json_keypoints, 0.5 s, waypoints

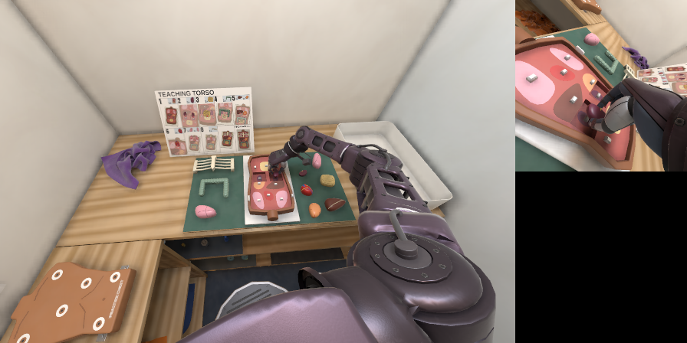R 511 -288 70, 0 0 -100, 34 94 0, 11, tips 13 22 105, 13 55 106, 5 37 58, -8 34 52, -18 34 47. Base. Camera 119 -33 676, 56 -24 -79, -40 -91 0
{"arm": {"points": [511.6, -288.1, 189.8, 505.9, -303.1, 69.8, 516.5, -273.7, 69.7], "thumb": [12.8, 22.4, 105.0], "index": [13.1, 55.5, 105.6], "middle": [5.5, 36.9, 58.3], "ring": [-8.1, 34.3, 51.6], "little": [-18.1, 33.7, 47.1]}, "base": [0.0, 0.0, 0.000]}

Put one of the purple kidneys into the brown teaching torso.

{"arm": {"points": [507.1, -290.2, 182.2, 504.8, -299.4, 62.1, 511.2, -280.4, 62.2], "thumb": [13.3, 26.8, 104.3], "index": [13.6, 51.1, 104.7], "middle": [5.4, 36.8, 58.2], "ring": [-8.2, 34.4, 51.4], "little": [-17.9, 33.8, 47.2]}, "base": [0.1, 0.0, 0.000]}
